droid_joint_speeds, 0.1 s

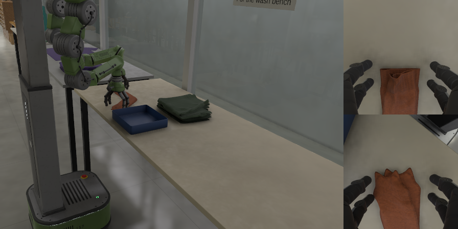R joints -29 -33 36 99 135 126 40, 306 -69 826, 0 0 -100, -57 82 0, 100, tips 18 -58 147, 18 58 147, -18 58 147, -18 -58 146. L joints 7 -11 35 76 136 125 -51, 456 242 825, 0 0 -100, 100 0 0, 99, tips 18 58 147, 18 -57 147, -18 -58 147, -18 58 147. Torso joints 774. Base. Camera -368 -1621 1459, 53 76 -38, 83 -55 6

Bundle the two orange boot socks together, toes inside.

[0.07, 0.01, -0.03, -0.02, 0.03, -0.05, -0.04, 0.21, 0.000, 0.000, 0.000, 0.000, 0.000, 0.000, 0.000, 0.000, 0.000, 0.000, 0.000, 0.000, -0.01, 0.01, -0.02, 0.00, 0.02, -0.03, 0.02, 0.21, 0.000, 0.000, 0.000, 0.000, 0.000, 0.000, 0.000, 0.000, 0.000, 0.000, 0.000, 0.000, 0.000, 0.000, 0.000, 0.00]
